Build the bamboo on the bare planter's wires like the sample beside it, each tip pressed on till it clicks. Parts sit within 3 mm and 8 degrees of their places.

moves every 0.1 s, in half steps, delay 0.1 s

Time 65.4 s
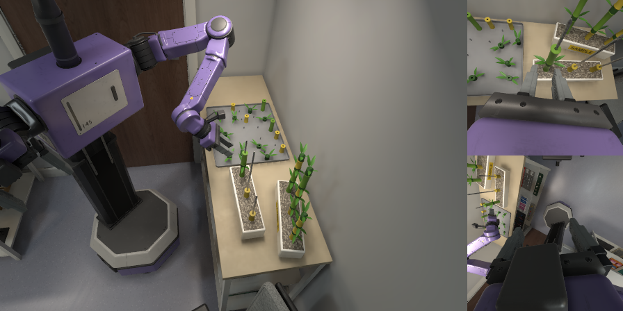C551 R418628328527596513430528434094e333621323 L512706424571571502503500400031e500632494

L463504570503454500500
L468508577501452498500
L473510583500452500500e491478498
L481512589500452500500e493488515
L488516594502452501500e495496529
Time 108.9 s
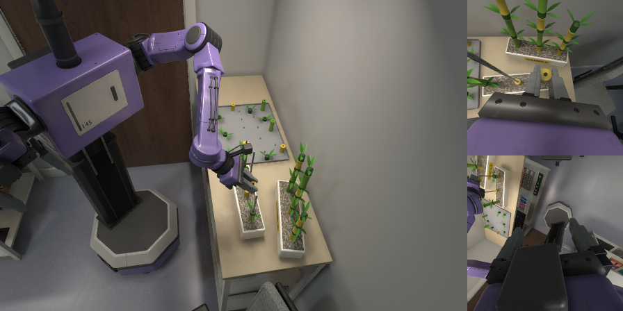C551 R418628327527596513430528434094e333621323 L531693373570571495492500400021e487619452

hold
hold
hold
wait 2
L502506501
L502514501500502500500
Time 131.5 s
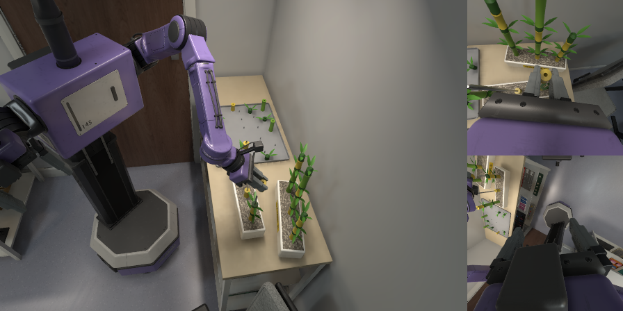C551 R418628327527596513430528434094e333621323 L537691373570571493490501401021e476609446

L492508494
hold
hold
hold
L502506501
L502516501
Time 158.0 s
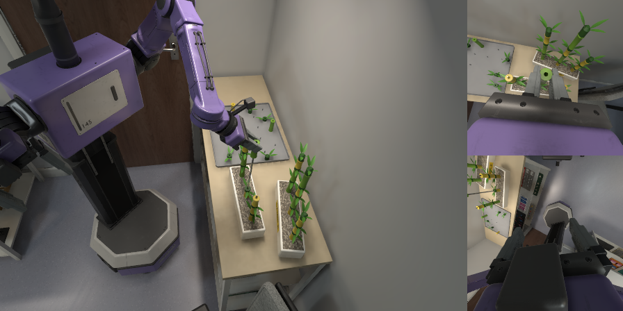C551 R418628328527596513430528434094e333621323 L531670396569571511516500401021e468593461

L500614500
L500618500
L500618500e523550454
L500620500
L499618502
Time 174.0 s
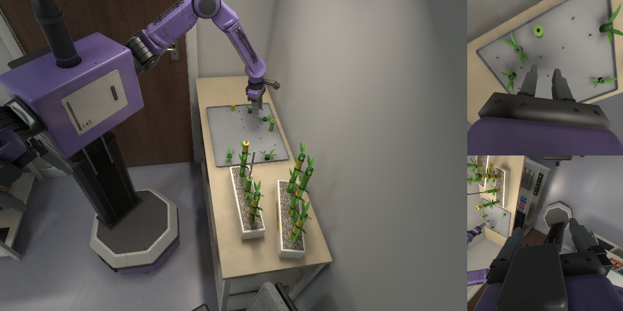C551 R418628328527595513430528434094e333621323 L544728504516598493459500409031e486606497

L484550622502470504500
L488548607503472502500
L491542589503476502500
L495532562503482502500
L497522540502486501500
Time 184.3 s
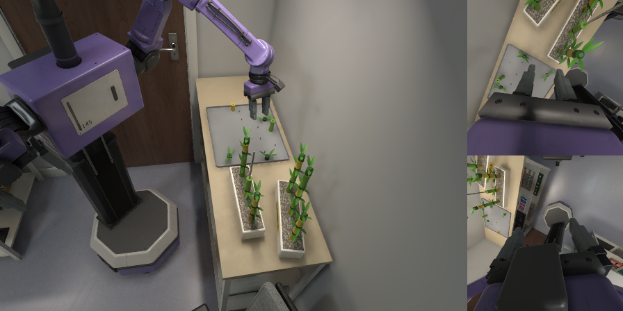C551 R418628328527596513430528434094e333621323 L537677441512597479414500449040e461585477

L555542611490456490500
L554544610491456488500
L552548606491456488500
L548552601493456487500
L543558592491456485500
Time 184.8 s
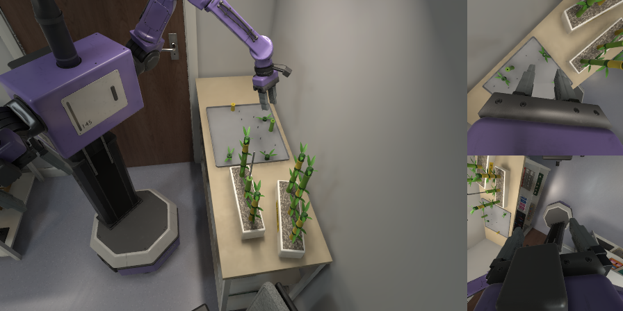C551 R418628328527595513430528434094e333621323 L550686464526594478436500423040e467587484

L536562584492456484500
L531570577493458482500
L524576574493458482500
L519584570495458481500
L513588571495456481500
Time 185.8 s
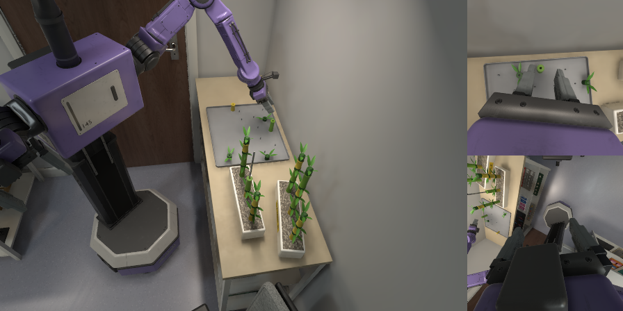C551 R418628328527595513430528434094e333621323 L560721499558581497495500400040e482606511

L501594577502458481500
L500582566502462484500
L501566554503468487500
L502544537503476490500
L500526526503484492500
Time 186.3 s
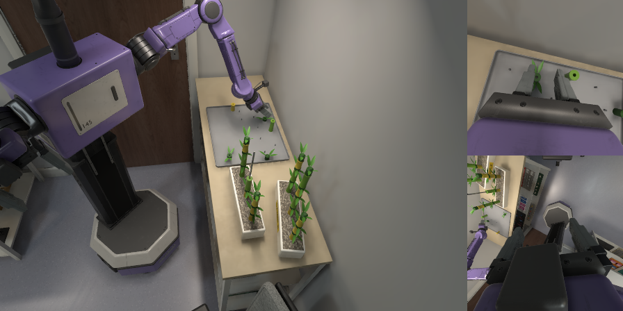C551 R418628328527596513430528434094e333621323 L560740514566573516524500403040e487626523

L500512513501492496500
hold
hold
hold
L500510497
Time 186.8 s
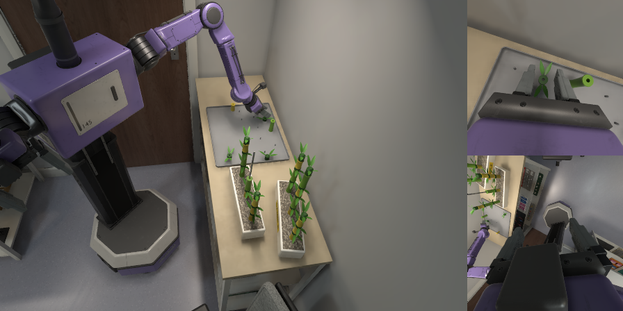C551 R418628328527596513430528434094e333621323 L560744518567571522531500405040e488631524

L500522497
L500534497
L501540498
L500538500
L500532500
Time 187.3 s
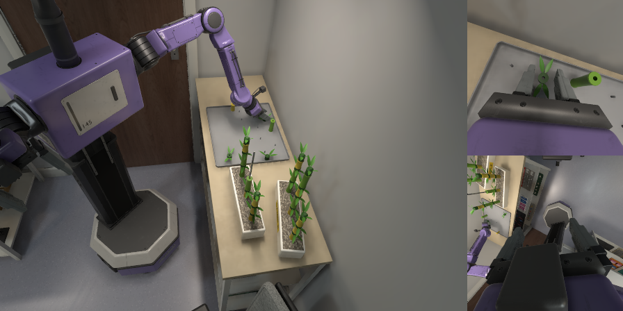C551 R418628328527596513430528434094e333621323 L560750517567571522531500405040e488636526

L499520502
hold
hold
L501498498500500500476
hold
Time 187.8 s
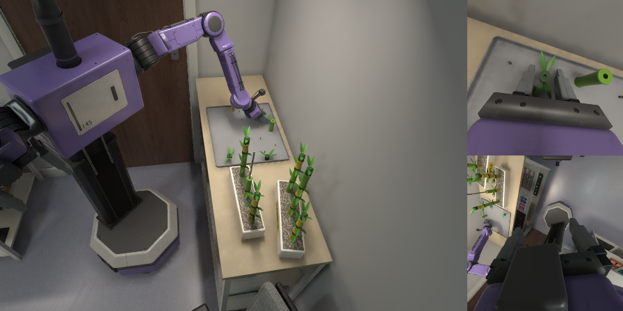C551 R418628328527596513430528434094e333621323 L560753518567571522531500405040e488641527

hold
hold
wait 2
L498488499
L498476499
L496466495
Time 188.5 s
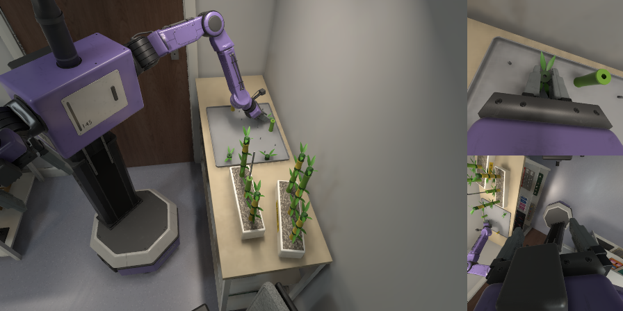C551 R418628328527596513430528434094e333621323 L560752517567571522531500405022e488640527

L494460488500498500500
L489446469501492498500
L484432449500488500500
L476420430500484500500
L471412420502482501500e503416434
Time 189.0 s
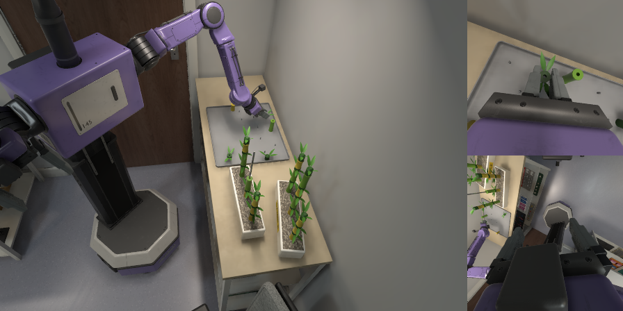C551 R418628328527596513430528434094e333621323 L558741511566571524535500406022e488630523

L469408410502480501500
L468406407502480501500
L468406404500482500500
L468408404500484500500
L472408402500488500500
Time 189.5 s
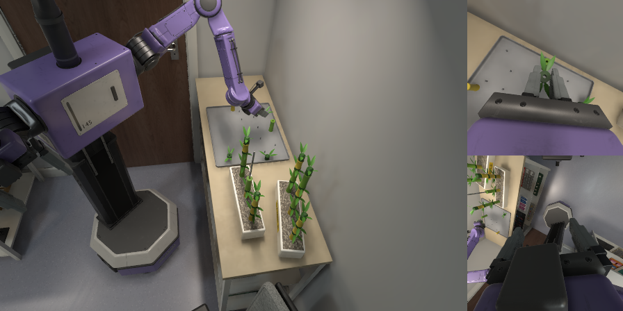C551 R418628327527596513430528434094e333621323 L551721492563570534547500412022e487613510

L473408401500490500500
L474408399
L477410396499500502500e473452454
L478412394499506502500
L481414391499512502500
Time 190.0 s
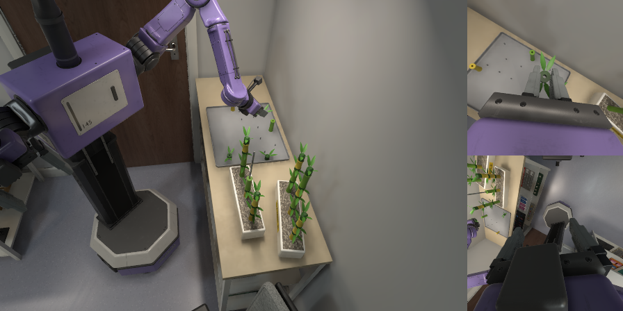C551 R418628328527596513430528434094e333621323 L546701471561571537552500414022e482602500

L483418391500516500500
L485422389500522500500
L484428387500524500500
L485434382500526500500
L482440380500526500500
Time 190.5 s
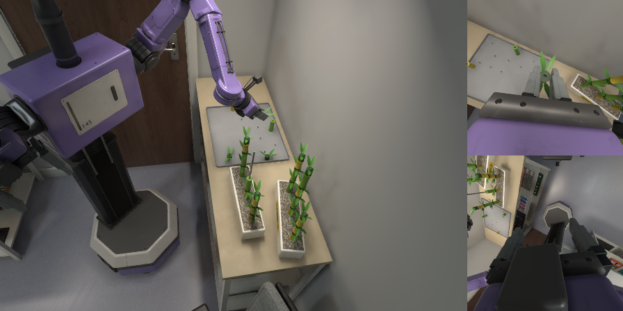C551 R418628328527596513430528434094e333621323 L542684447565571528539500408022e477595492

L482446377500524500500
L478452374499522502500
L477456373499520502500e489496433
L472464372500516500500
L472470372498514499500
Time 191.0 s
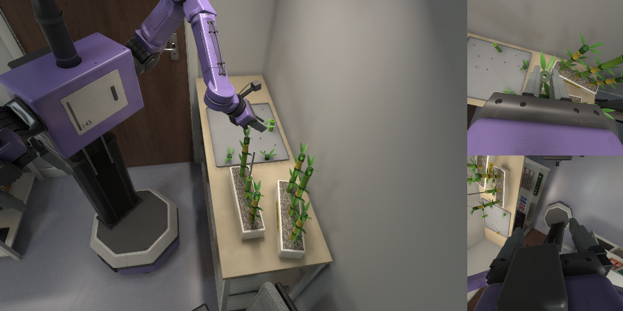C551 R418628328527596513430528434094e333621323 L537673420568571517524501403022e474592481

L471482381498512499500
L474492396498510499500
L480502424
L488506447500504500500
L494506472
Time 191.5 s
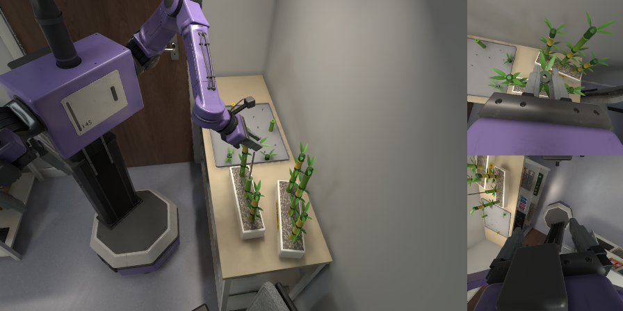C551 R418628327527596513430528434094e333621323 L532670398570570512517500401022e472595465

hold
hold
hold
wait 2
L500506500
L502512501
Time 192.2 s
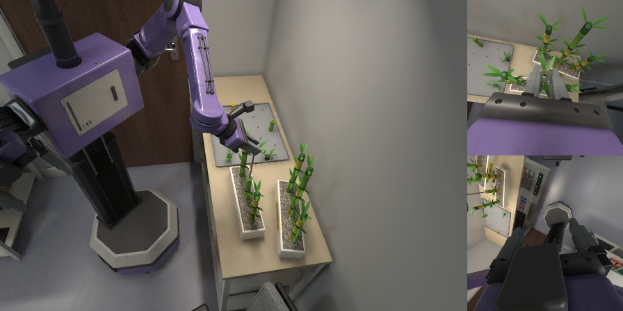C551 R418628328527596513430528434094e333621323 L531671395570571512516501401022e473596462

L500522503
L500530503
L500550500
L500570500
L500590500
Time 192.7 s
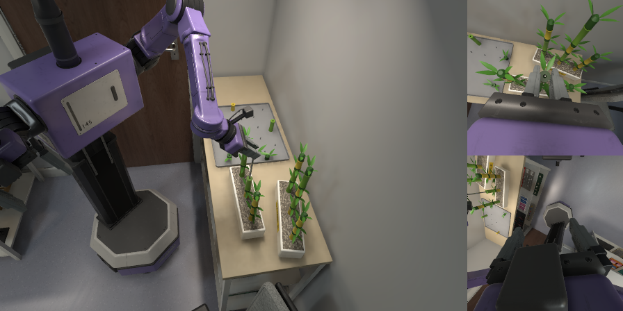C551 R418628328527596513430528434094e333621323 L531677395570571512516501401022e474597460

L500602500
L500606500e523544464
L500604500497500500500e519546462
L499590502
L499572502
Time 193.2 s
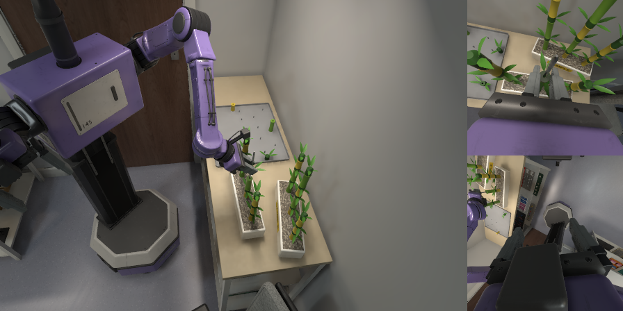C551 R418628328527596513430528434094e333621323 L531699395570571512516500401022e479606453

L500550500
L500532500500500500519
L500518500
hold
hold
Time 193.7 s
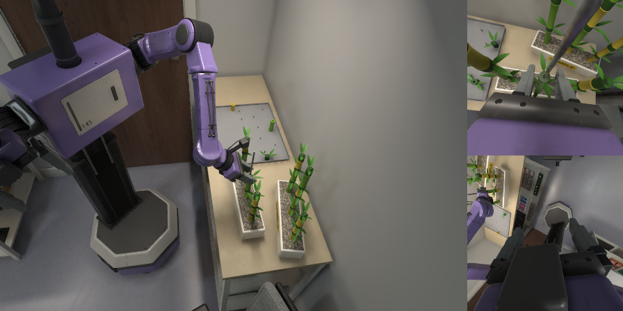C551 R418628328527596513430528434094e333621323 L531708395570571512517500401041e481612449

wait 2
L490498500
L478498498
L463498499
L453498502
L460498512
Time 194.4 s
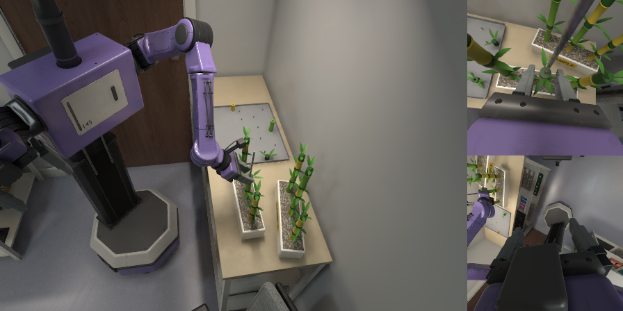C551 R418628328527596513430528434094e333621323 L528708395570571511516500401041e480611449

L473498525
L485500536
L489500540
L495500536
L495500529
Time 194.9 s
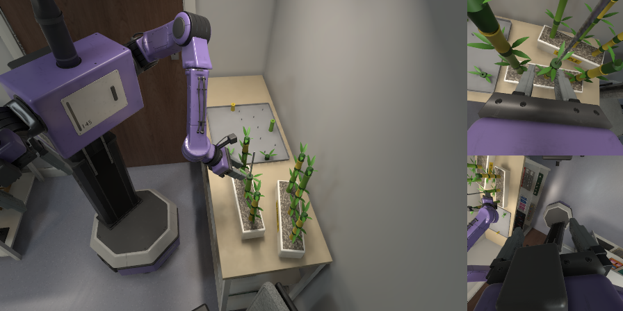C551 R418628328527596513430528434094e333621323 L522708400570571511516500401041e479608451

L498500519
hold
hold
L499500502500500500477
hold
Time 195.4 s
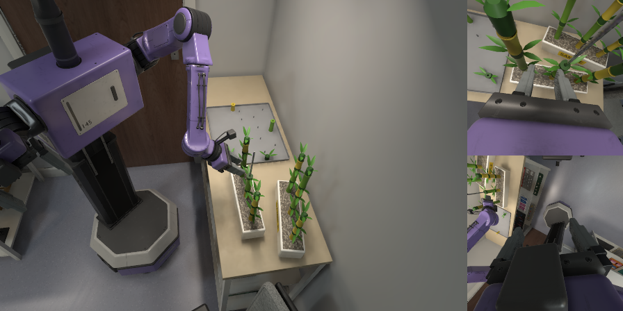C551 R418628328527596513430528434094e333621323 L522708404570571511516500401041e479607454

hold
hold
hold
hold
hold
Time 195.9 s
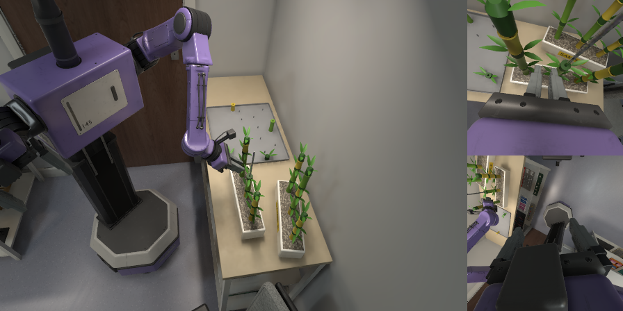C551 R418628328527596513430528434094e333621323 L521708404570571511516500401018e479606454

hold
L490496497
L478494493500500500522
L472494494
L473496502500498500500
L478502526500492500500
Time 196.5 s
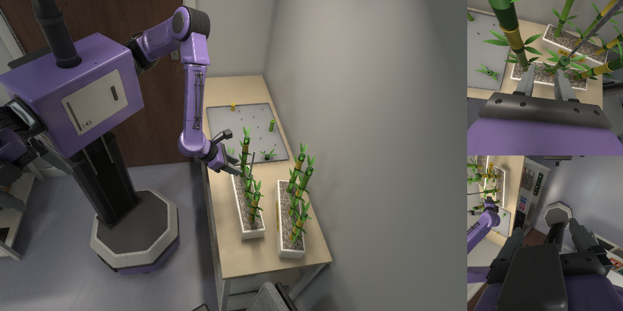C551 R418628328527596513430528434094e333621323 L518707403570571511516500401040e478606453

L480510552500486500500e495490509
L484520586500480500500e502488520
L486526613502478501500e507488531
L488530630502476501500
L490530634500474500500
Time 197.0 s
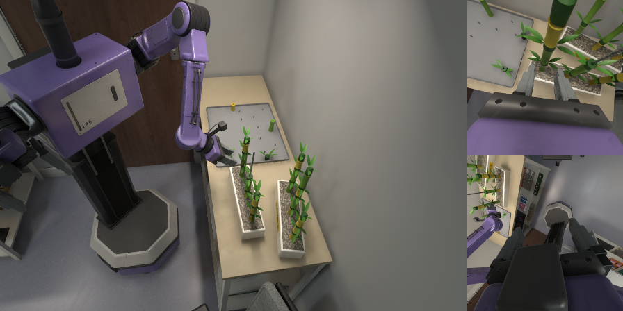C551 R418628327527595513430528434094e333621323 L514711419568571519528500404040e478604456

L491532635500474500500
L491532635500474500500
L493532636502474501500
L493530636502474501500e518504545
L496530636503472500500e517506543
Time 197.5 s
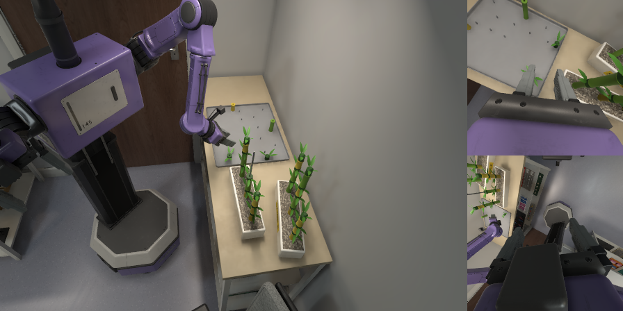C551 R418628328527595513430528434094e333621323 L513718448563571532545500411040e483603467

L497530634501470498500e517508546
L501528635500466500500e520512553
L504526635500464500500e519512560
L511524635500460500500e518514562
L514526635500460500500
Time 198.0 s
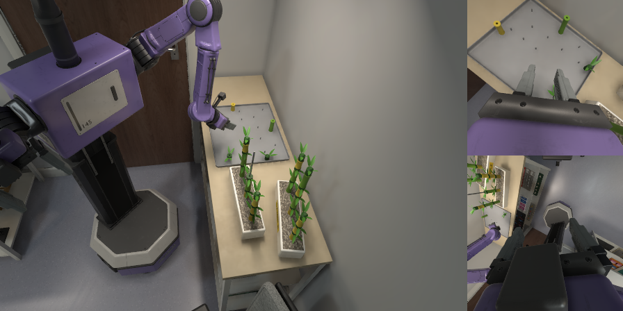C551 R418628328527595513430528434094e333621323 L513724477553571546565500424040e487605478

L515528633500462500500
L515530633503466500500
L514532632503468500500
L512534631503472500500e509526557
L509538631500472500500e507530556
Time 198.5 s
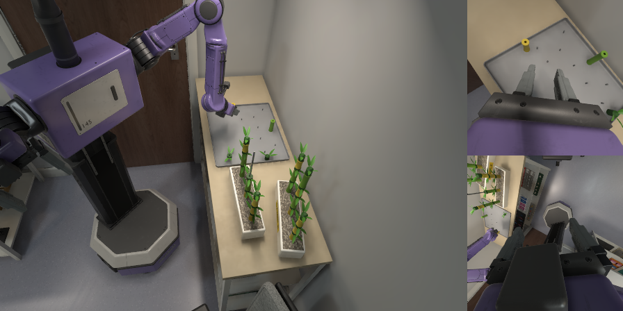C551 R418628328527595513430528434094e333621323 L517730506539571559583500444040e490609492

L508540627500474500500e507532553
L507538615500476500500
L505536595500480500500
L503530568500484500500
L500522543500488500500
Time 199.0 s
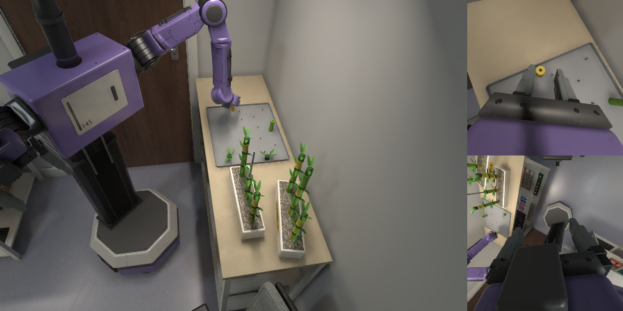C551 R418628328527595513430528434094e333621323 L518739531528571565592500460040e491616504

L498512522
L501504508501496498500
hold
L500500500
hold
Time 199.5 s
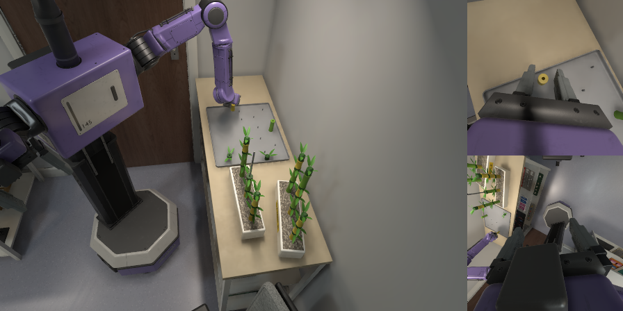C551 R418628328527596513430528434094e333621323 L518741535525571566594500465040e492619507

L498502499
L498508499
L498518499
L500530500e508530516
L501536498e505540529
L500536500
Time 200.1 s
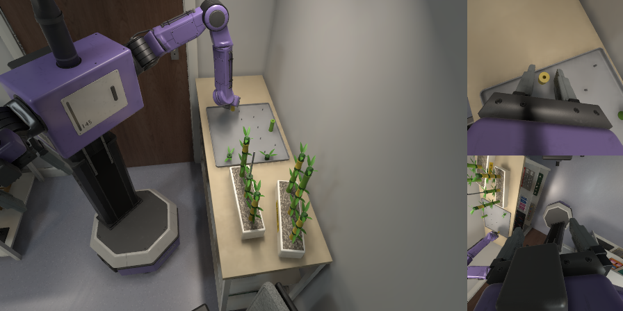C551 R418628327527595513430528434094e333621323 L518744535525571566594500465040e493622508

L500528500
L500516500
hold
hold
L500500500500500500477
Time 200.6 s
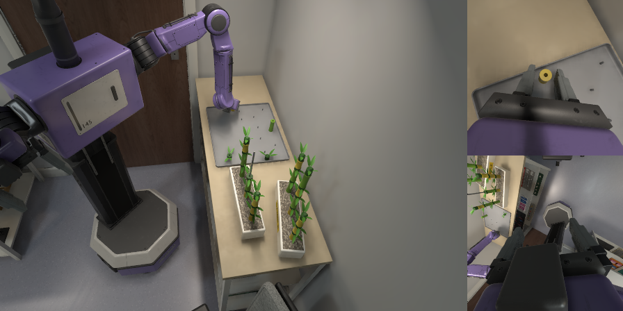C551 R418628328527596513430528434094e333621323 L518749535525571566594500465040e494628511

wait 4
L500500500500500500496
hold
hold
L501488498500500500504
L501478498500502500500
L501470496500504500500
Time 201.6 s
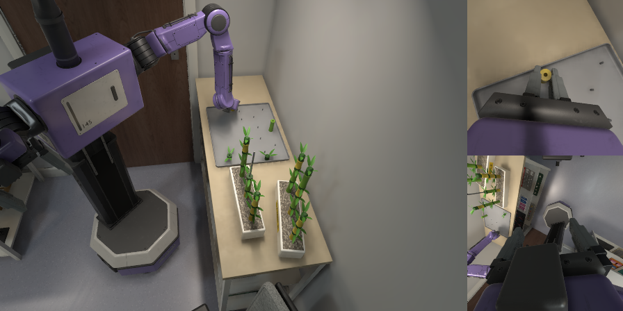C551 R418628328527596513430528434094e333621323 L518749535525571566594500465020e494628511

L500466490500506500500
L505456471500512500500
L512444449500516500500
L518432425500522500500
L521422408500524500500
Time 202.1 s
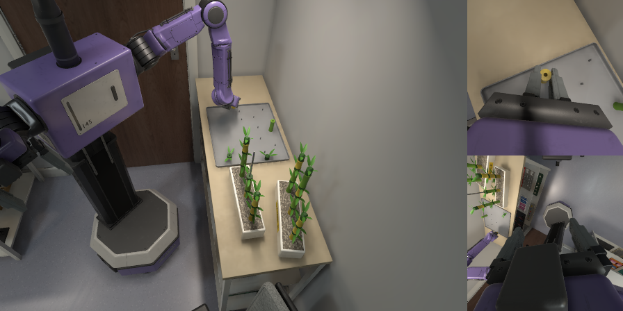C551 R418628328527596513430528434094e333621323 L519740530529571564591500458020e491619509

L523418396502528501500
L523416392502528501500
L523416392500526500500e463436453
L525418393500526500500
L525420393500526500500
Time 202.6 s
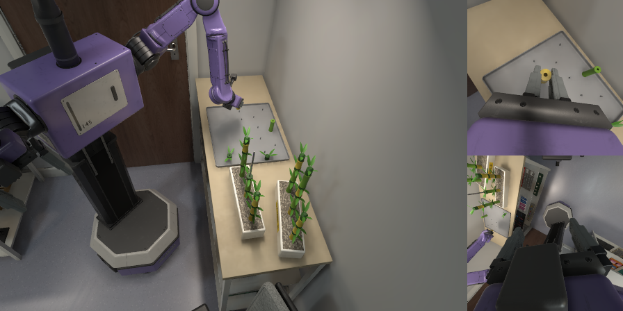C551 R418628328527596513430528434094e333621323 L524723509541571557581500442020e485605499

L525420390500528500500
L525420390500528500500
L526420388500528500500
L527422390500528500500
L527424387500530500500
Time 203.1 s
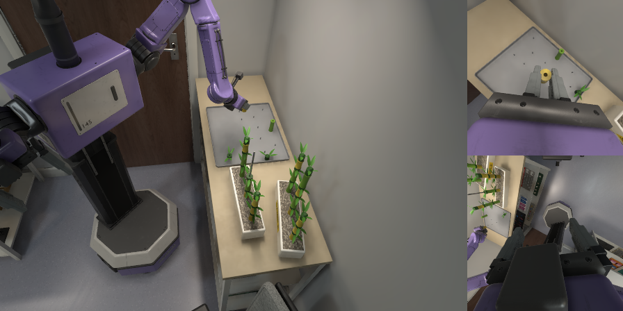C551 R418628328527596513430528434094e333621323 L529705485552571548568500426020e476594493

L524426387499530502500e468476480
L524426384500532500500
L522428383498534499500
L519432381498534499500
L513436379498534499500
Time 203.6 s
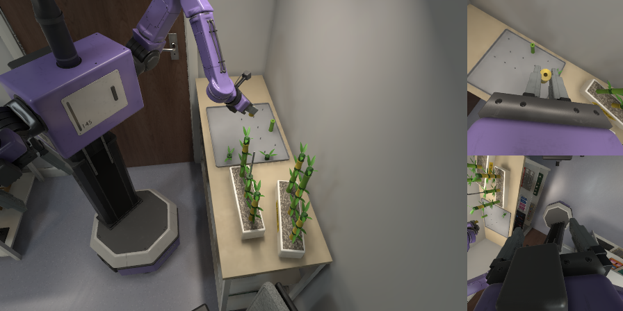C551 R418628328527596513430528434094e333621323 L534689460562571535549501413020e469589489

L509440378500534500500
L503442376500536500500
L497444374499536502500
L494448371499536502500e496498466
L491450371500534500500
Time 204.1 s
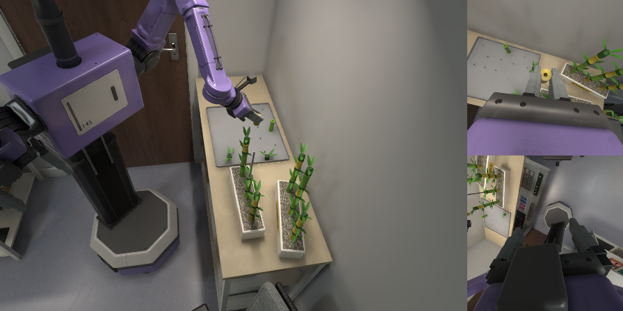C551 R418628328527596513430528434094e333621323 L536676433568571518525501403020e467587484

L488456369498534499500
L485464372498534499500
L485476382497532500500
L484488399500528500500
L488498427500520500500
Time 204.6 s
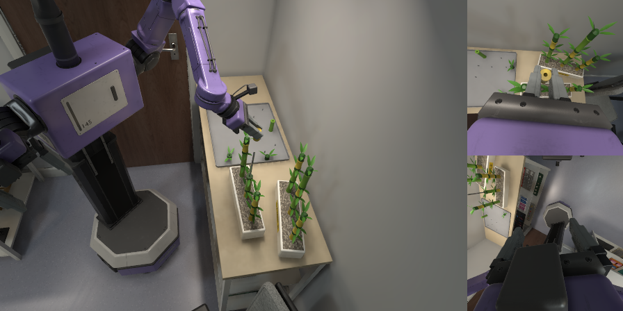C551 R418628327527596513430528434094e333621323 L533667406571571501500501400020e467588475

L490504451500514500500
L494504475
hold
hold
hold
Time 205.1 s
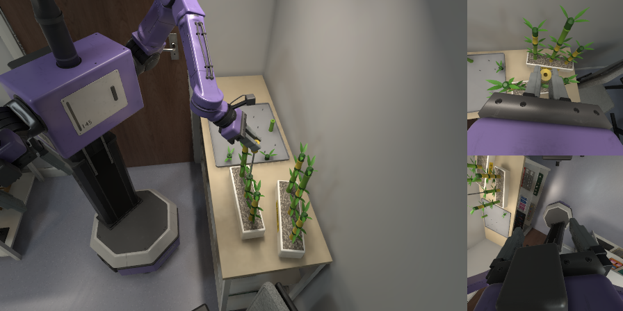C551 R418628327527596513430528434094e333621323 L531667395570571493490501400020e469590470

hold
hold
L502508501
L502516501
L502530501
L502542501498502499500
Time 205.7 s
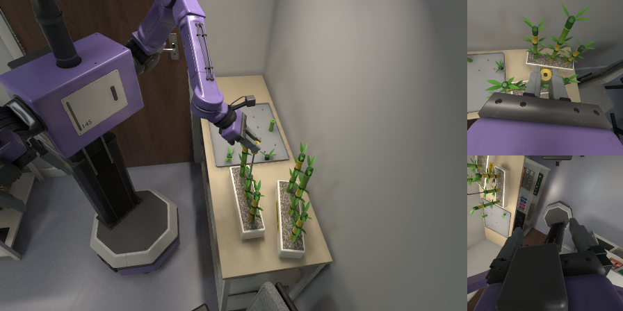C551 R418628328527596513430528434094e333621323 L531668395570571493490501400020e469591469

L500566500e511516476
L500588500e515524464
L500606500e521532453
L500612500e525540451
L500604500e526540454
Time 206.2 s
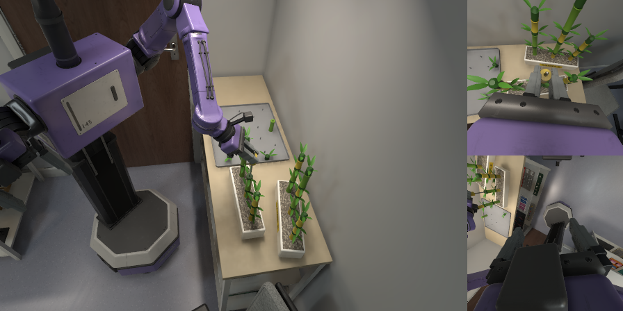C551 R418628328527596513430528434094e333621323 L531685395571570493489500401020e472595464

L499588502e522538462
L499562502e516530472
L499542502500500500516e509520482
L500520500
hold
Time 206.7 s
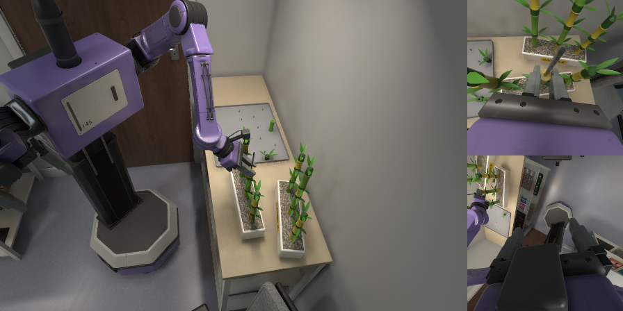C551 R418628328527596513430528434094e333621323 L531701395571570493489500401035e476602456

hold
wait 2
L490498503
L478494503
L454488504
L431484504500500500504
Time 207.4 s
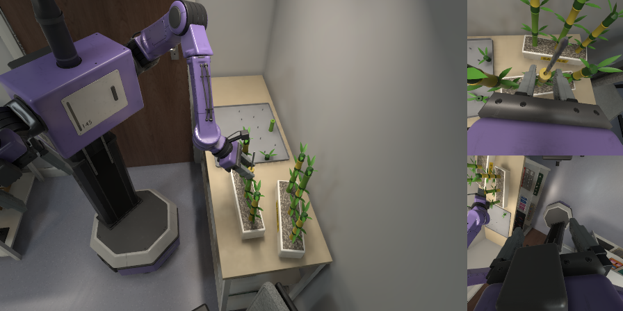C551 R418628328527596513430528434094e333621323 L530701395571570492489500401036e476602455

L404486499
L392488492
L393494488
L404498486e461486475
L429500488e469490478
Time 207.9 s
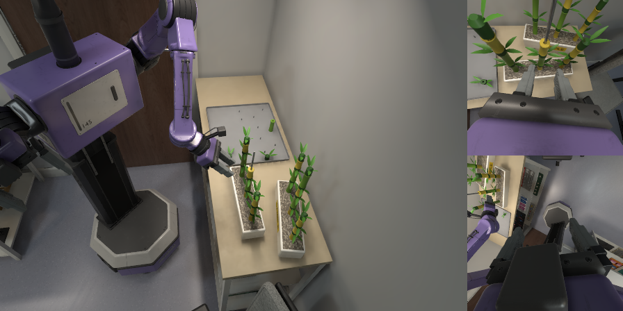C551 R418628328527596513430528434094e333621323 L511698395571570492489500401040e469597454

L452502490e477494484
L475502496
L490500500
hold
hold
